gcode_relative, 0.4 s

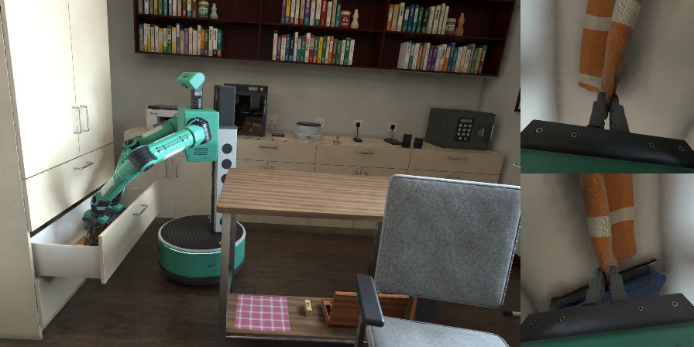R 574 114 89, 31 -12 -94, 88 -34 33, 9. L 639 280 91, 32 -12 -94, -88 32 -34, 7. Base. Camera 398 2090 909, -34 -90 -26, -94 33 6

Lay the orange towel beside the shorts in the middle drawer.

T1 G91 G1 X-26.0 Y9.8 Z-32.1 A3.0 B9.3 C0.2 S6.6
T2 G91 G1 X-27.1 Y9.4 Z-31.8 A3.1 B9.0 C0.7 S5.5
